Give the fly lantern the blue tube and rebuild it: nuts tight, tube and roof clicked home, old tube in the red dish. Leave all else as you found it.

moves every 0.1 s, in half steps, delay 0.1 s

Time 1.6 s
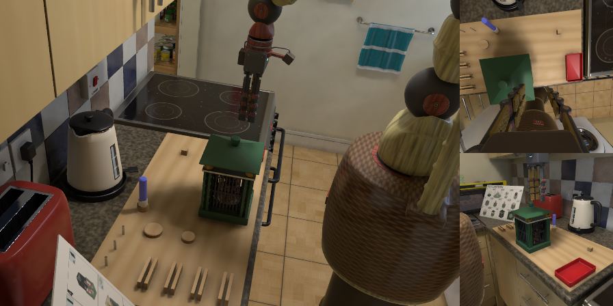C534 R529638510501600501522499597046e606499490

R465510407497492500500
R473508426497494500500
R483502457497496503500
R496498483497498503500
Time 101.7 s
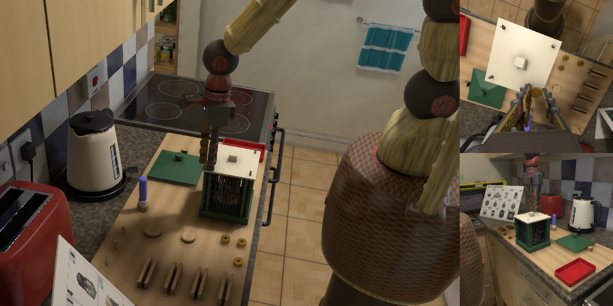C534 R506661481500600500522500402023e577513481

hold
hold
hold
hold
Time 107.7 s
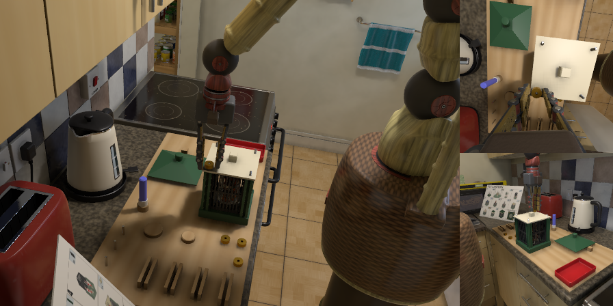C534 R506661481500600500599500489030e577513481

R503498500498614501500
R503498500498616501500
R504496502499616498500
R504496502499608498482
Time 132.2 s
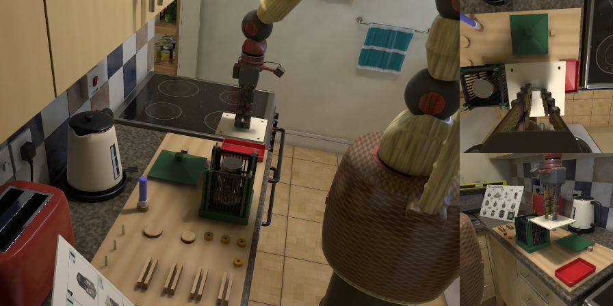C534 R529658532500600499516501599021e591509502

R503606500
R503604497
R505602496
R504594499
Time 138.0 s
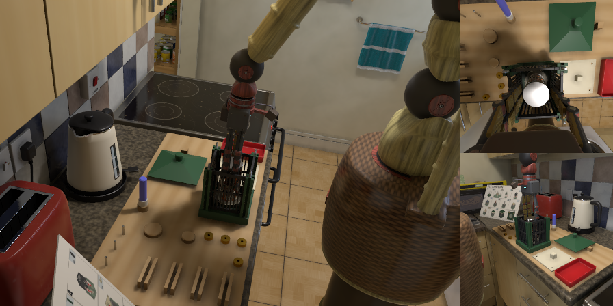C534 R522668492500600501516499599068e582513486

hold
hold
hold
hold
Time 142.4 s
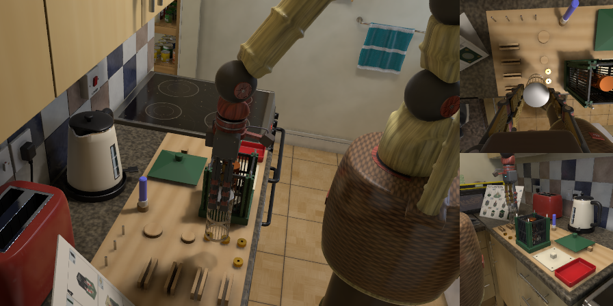C534 R514660442500600501516499599056e581512464

R502558496
R504540502
R504530502
R503516500
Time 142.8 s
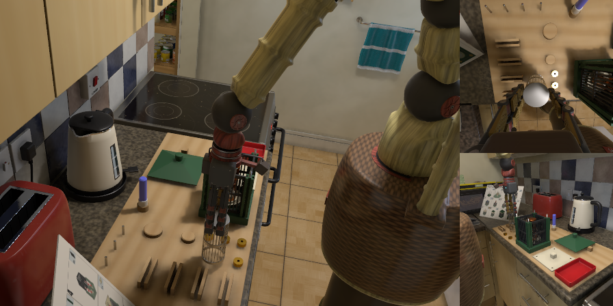C534 R514674440500600500516500599056e574520460

hold
R503498500
hold
hold
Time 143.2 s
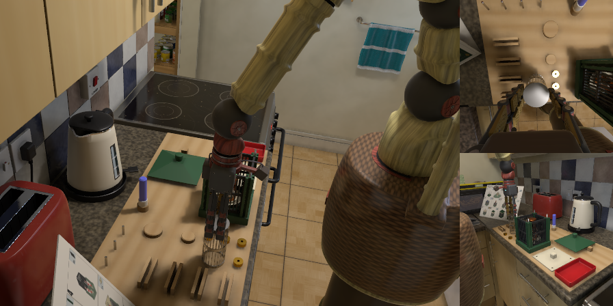C534 R514676440500600501516499599056e572521460

R501498502498500501512
hold
hold
R503498500
R504498502500500500500
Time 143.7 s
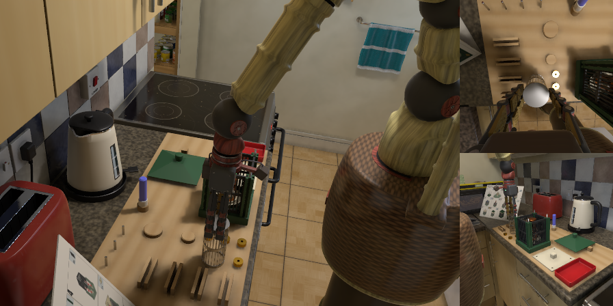C534 R514676440499600500516500599060e572521460

R504496502
hold
hold
hold
R503474500
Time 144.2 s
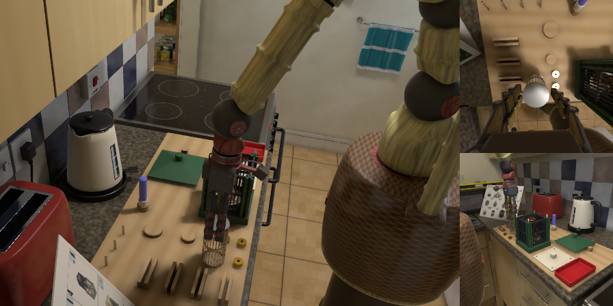C534 R514677440500600500516500599068e572521460

R504448505499500498490
R507428528
R514428558500500500500
R518438584
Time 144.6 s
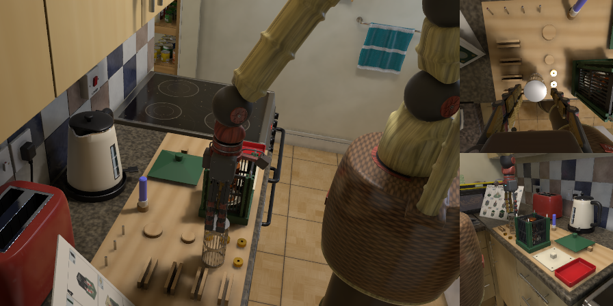C534 R514668442500600500516500599068e577516463

R519450601
R520462608
R518468610
R522478611
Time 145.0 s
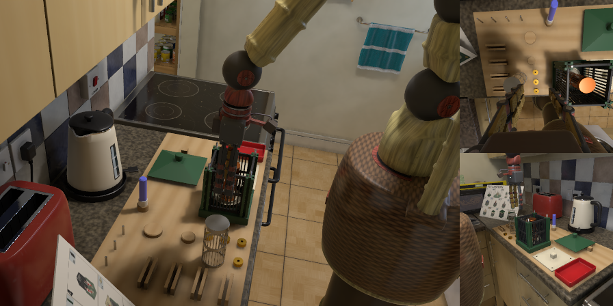C534 R517657461499600499516501599058e586509473

R521488613
R522500611
R520512603
R514532567
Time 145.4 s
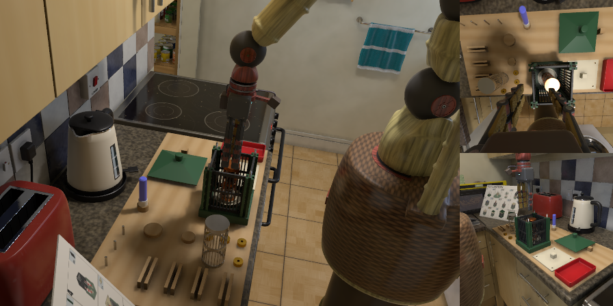C534 R521655484499600499516501599058e591506483

R507544528
R503534503
hold
hold
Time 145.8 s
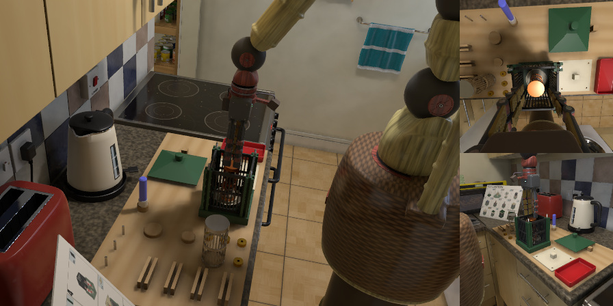C534 R522662492500600499516501599058e586509486

hold
hold
R503498503
hold
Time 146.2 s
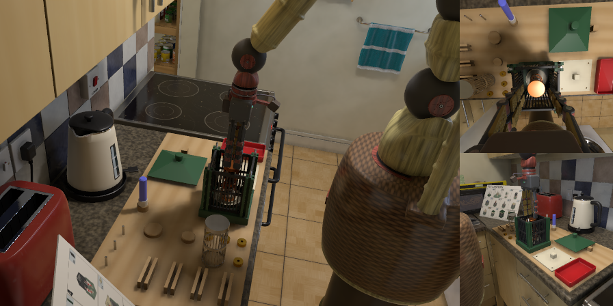C534 R523662492500600500516500599058e587509486

hold
R501512502
R501526504
R503534503
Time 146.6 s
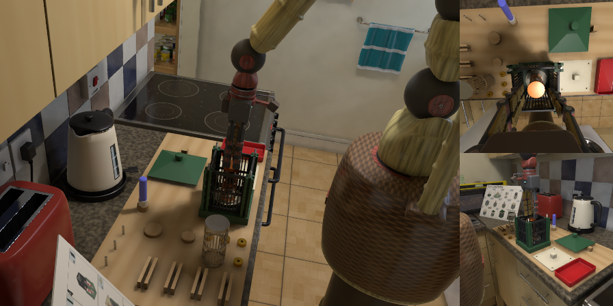C534 R522663492500600500516500599058e586510486

R500530503
R503518500
hold
hold
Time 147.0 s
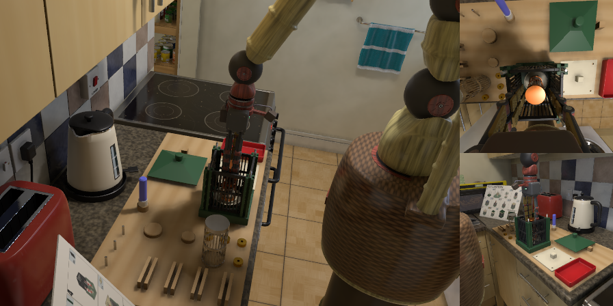C534 R522670493500600500516500599058e581513487

R504496502500500500479
hold
hold
hold
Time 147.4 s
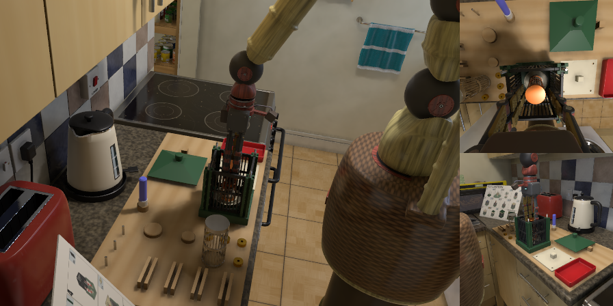C534 R522670493500600500516500599058e581513487

hold
hold
hold
hold
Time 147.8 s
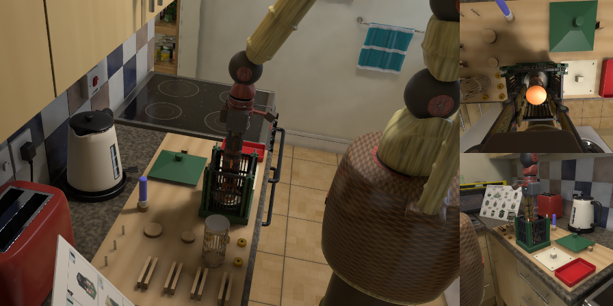C534 R522670493500600500516500599043e581513487

hold
R503496500501500502490
hold
hold
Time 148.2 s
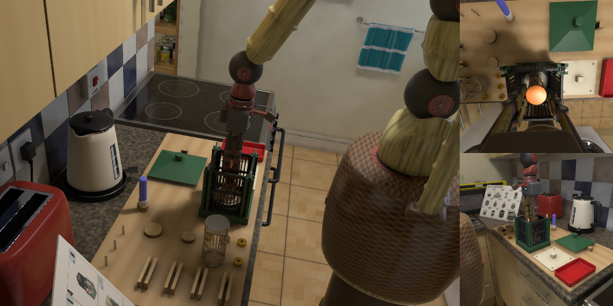C534 R522670493500600500516500599043e581513487

hold
hold
hold
hold
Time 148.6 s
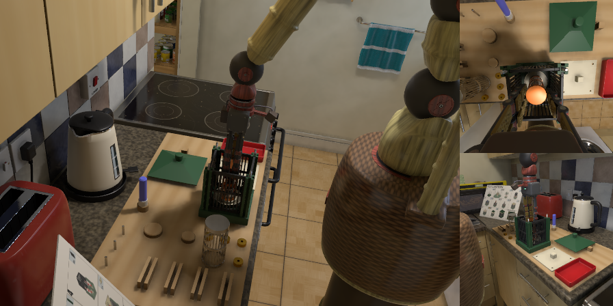C534 R522670493500600500516500599043e581513487

R504480502
R504464502
R503452500
R506456501
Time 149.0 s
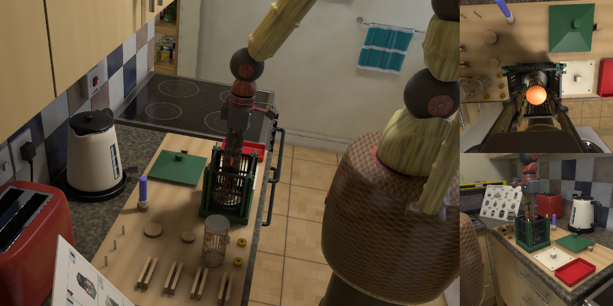C534 R522667493499600500516500599043e584511486

R503470500
hold
R501498502
hold
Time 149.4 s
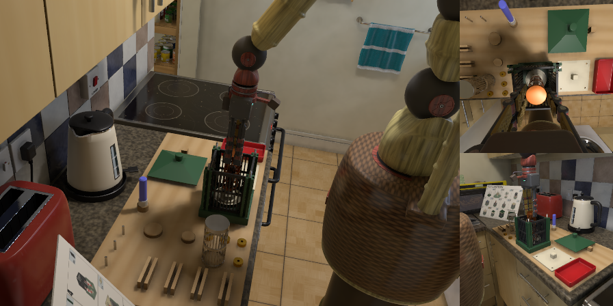C534 R522661493500600500516500599043e587509486

hold
hold
hold
hold
